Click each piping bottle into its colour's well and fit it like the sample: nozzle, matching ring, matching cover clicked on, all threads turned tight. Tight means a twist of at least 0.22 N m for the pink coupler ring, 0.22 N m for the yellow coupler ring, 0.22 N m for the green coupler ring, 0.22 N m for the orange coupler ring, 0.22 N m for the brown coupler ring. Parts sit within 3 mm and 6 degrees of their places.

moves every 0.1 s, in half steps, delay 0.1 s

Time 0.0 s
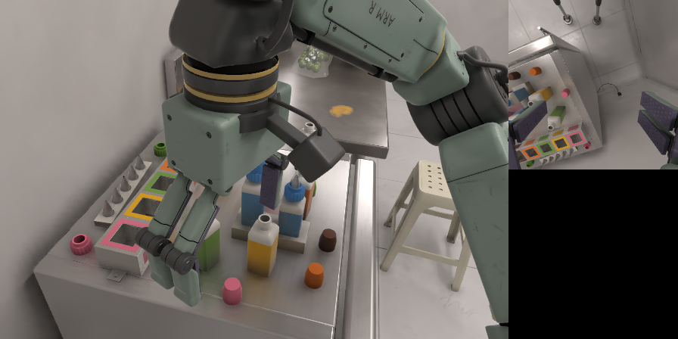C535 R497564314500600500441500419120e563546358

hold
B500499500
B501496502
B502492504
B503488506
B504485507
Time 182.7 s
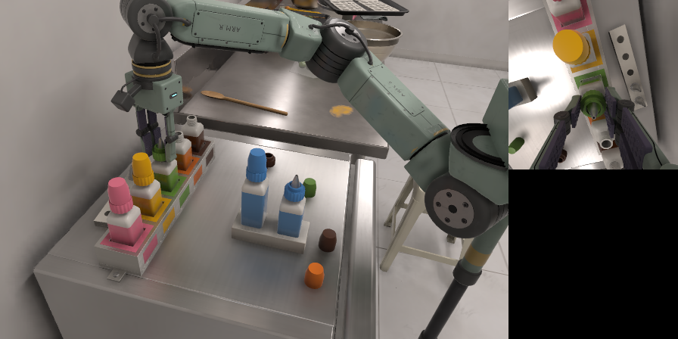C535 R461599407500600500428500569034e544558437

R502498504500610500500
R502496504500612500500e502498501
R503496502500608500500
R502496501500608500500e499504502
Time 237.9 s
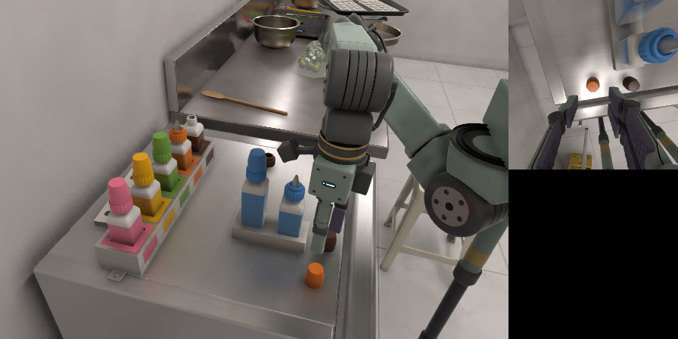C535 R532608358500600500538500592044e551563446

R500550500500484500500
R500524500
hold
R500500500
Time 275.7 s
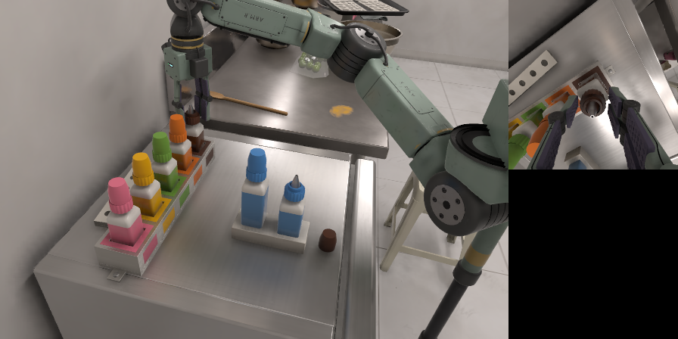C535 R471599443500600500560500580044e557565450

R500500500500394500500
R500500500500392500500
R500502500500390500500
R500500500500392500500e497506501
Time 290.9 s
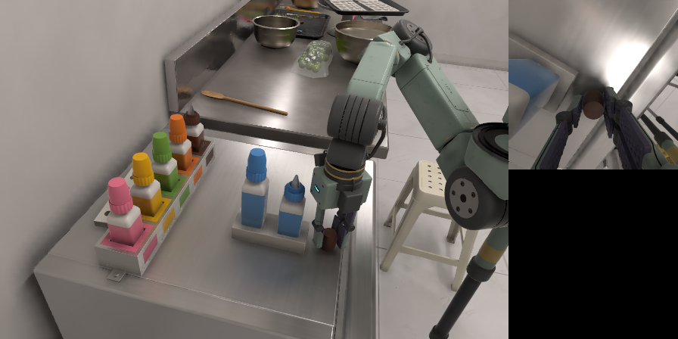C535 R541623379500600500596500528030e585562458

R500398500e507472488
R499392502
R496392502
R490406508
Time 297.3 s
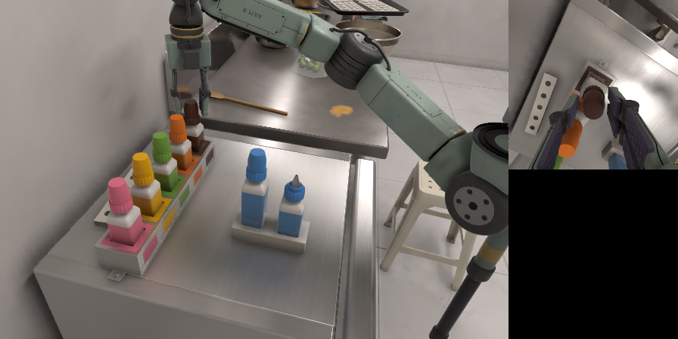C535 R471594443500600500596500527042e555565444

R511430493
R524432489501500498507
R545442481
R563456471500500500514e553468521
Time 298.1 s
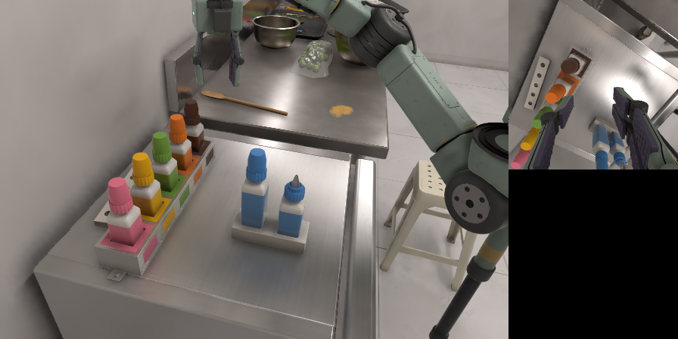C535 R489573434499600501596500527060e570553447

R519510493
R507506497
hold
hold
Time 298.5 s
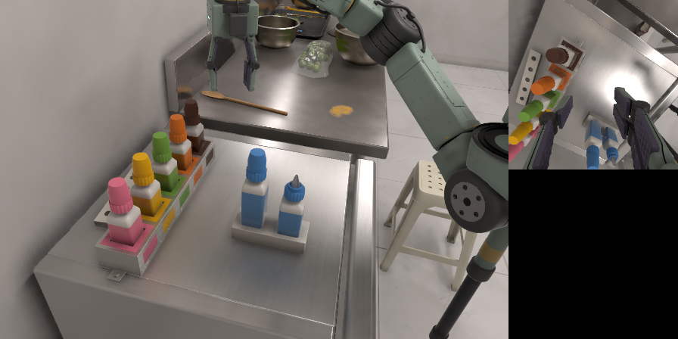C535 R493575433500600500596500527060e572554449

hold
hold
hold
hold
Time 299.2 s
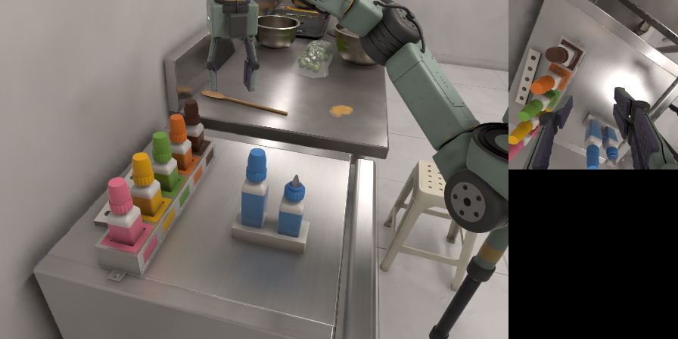C535 R493575433500600500596500528060e572554449

done
